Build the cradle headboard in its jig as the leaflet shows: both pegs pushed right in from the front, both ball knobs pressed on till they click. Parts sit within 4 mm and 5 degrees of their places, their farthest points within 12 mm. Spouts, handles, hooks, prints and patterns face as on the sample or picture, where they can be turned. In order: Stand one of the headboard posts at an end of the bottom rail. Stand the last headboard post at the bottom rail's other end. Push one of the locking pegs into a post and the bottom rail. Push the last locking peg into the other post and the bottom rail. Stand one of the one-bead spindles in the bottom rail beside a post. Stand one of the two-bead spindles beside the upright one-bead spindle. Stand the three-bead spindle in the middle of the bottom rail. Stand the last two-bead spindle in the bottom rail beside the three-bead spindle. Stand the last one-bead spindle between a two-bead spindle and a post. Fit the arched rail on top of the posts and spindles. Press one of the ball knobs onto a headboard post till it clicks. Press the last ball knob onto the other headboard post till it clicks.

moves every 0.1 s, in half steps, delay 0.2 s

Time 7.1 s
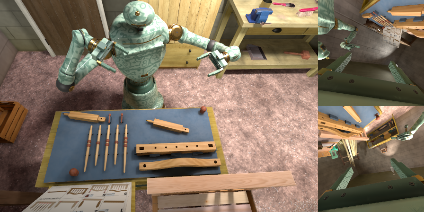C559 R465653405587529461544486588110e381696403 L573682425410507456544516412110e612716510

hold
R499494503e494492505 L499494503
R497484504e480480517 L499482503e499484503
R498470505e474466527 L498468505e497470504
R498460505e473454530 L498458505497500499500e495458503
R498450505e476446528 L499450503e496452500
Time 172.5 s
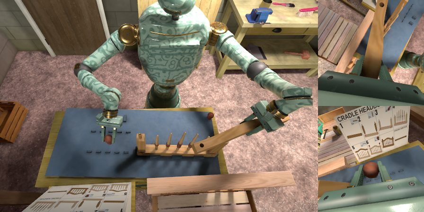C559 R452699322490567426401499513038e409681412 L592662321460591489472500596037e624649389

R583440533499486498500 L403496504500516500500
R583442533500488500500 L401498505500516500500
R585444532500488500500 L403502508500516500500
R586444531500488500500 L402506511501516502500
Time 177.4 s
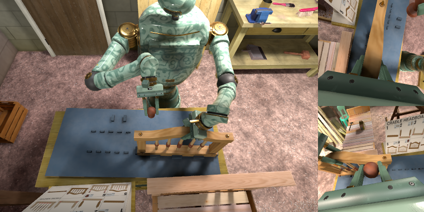C559 R501667340508567426401499489038e433665384 L536683325458591501503500600037e593661382

hold
R496500497
R487502489
R476506476 L503492501500498500500
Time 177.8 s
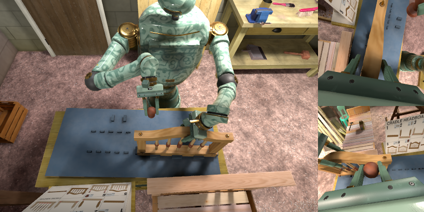C559 R501667340508567426401499489038e433665384 L537683325458591501503500600059e593661382

R462514461 L509480500500494500500
R453516450 L523466501500490500500
R458520445 L543450505500480500500
R469520449 L559448514499472498500
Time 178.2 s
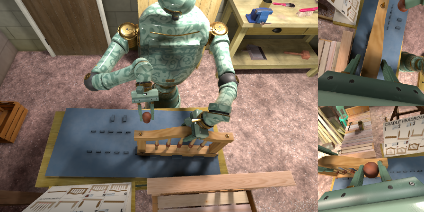C559 R494670333508567426401499489038e430670387 L538680325458591500499500600059e594660382

R482516462499498498500 L569468532502470499500
R492512477 L573492550502468499500
L573516561502468499500
R502500499 L569534568502468499500
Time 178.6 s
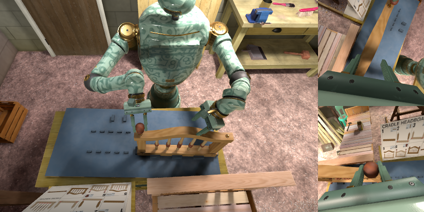C559 R488674323509567426401500488038e428675390 L551672329459591491479500598059e608658383

R501498502 L562550567502470499500
L557560565503470501500e577548557
Re506506499 L553566563504470500500e567550560
L551568559504472498500
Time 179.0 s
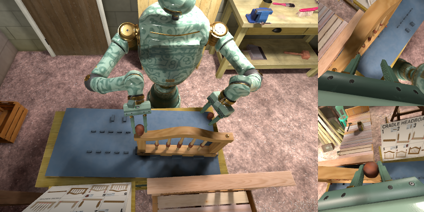C559 R488674322509567426401500488038e428676390 L566680344463591481456500590059e630666393

L550572557502472499500
L550572557502472499500
L549572558502474499500
L549572558502474499500
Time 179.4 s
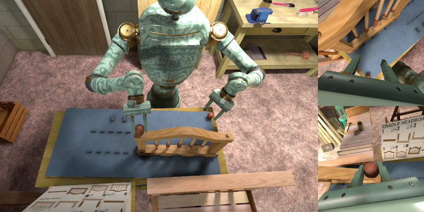C559 R488675322510567426401500488038e429677390 L577695356468591475436499577059e644676408

L549574558502472499500e543520586
L548572556502472499500e536516585
L546572557502472499500
L544574558502470499500
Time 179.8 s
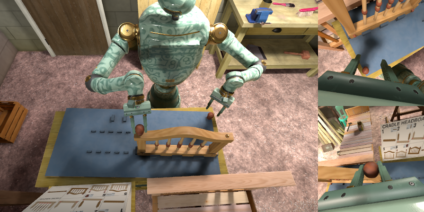C559 R488675322510567426401500488038e429677390 L588712369475592469422499562059e655682427

L543576556502470499500
L537576553501470497500
L526572545501470497500
L515564533502472499500
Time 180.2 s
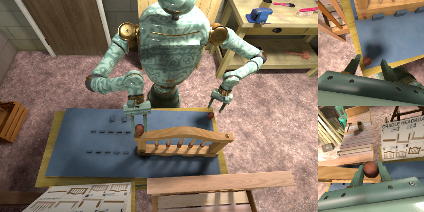C559 R488674322510567426401500488038e429677390 L597728382483592465409499543059e662680445

L506550512502480499500
L499534498500488500500
L498514496
hold
